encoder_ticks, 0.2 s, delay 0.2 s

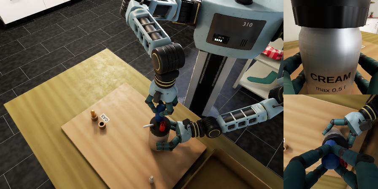R joints 119 36 -112 81 -67 90 143, 536 -203 250, 0 0 -100, 23 97 0, 0, tips 19 -7 130, 19 8 130, -19 12 131, -19 -12 130. L joints 57 7 -91 64 -133 -12 -75, 553 -198 79, 42 -90 -10, -91 -42 1, 70, tips 18 42 131, 19 -44 131, -19 -45 131, -19 42 131. Torso joints 690. Base. Camera 913 -150 793, -59 -19 -78, -31 95 0
3398,2462,775,2969,1284,3069,3678,0,19,-7,130,19,8,130,-19,12,131,-19,-12,130,2698,2127,1015,2777,534,1907,1190,70,18,42,131,19,-44,131,-19,-45,131,-19,42,131,690,0,0,2048

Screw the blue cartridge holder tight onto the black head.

3418,2455,747,2968,1304,3058,3917,0,18,2,126,19,-7,123,-19,-3,124,-19,3,124,2697,2127,1017,2776,533,1907,1187,55,19,14,127,20,0,120,-18,-2,121,-18,0,120,690,0,0,2048
